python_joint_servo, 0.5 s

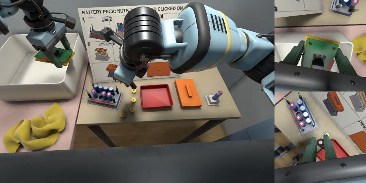R joints 107 18 -78 114 -114 90 29, 457 22 962, 32 22 -92, 87 -46 18, 17. L joints 123 43 -95 89 -85 89 -59, 563 255 961, 1 0 -100, -96 26 -1, 69. Torso joints 407. Base. Head -3 58. Camera 183 -4 1298, 53 -3 -84, -5 -100 0
right.servo_j([1.867, 0.312, -1.354, 1.988, -1.990, 1.575, 0.501])
right.gripper.move(0.017)
left.servo_j([2.155, 0.745, -1.660, 1.556, -1.490, 1.557, -1.030])
left.gripper.move(0.069)
torso.move(0.407)
base.move(0.000, 0.000, 0.000)
head.move(-0.051, 1.006)

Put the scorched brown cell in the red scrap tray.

right.servo_j([1.890, 0.480, -1.389, 1.889, -1.675, 1.708, -0.189])
right.gripper.move(0.010)
left.servo_j([2.157, 0.744, -1.661, 1.556, -1.491, 1.560, -1.029])
left.gripper.move(0.061)
head.move(-0.050, 1.004)
